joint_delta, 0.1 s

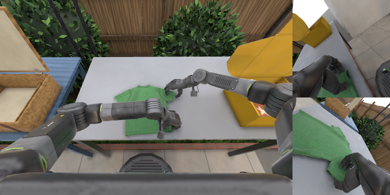R joints 71 42 -98 75 117 -37 -58, 512 -167 23, 1 5 -100, 34 94 5, 45, tips 15 17 124, 21 77 125, 4 76 125, -12 77 122, -27 79 109. L joints 51 12 -86 101 49 -57 2, 296 -128 23, 0 3 -100, -10 99 3, 39, tips 15 -20 124, 21 -74 125, 4 -74 126, -13 -74 122, -28 -76 109. Torso joints 331. Base. Head 0 54. Camera 73 -1 632, 57 0 -82, 0 -100 0

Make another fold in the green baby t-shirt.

R489493505487501502490501t500501500i500500500m500500500r500500500l500500500 L492498496490493508496501t500500500m500500500r500500500l500500500 B500500500 E500499
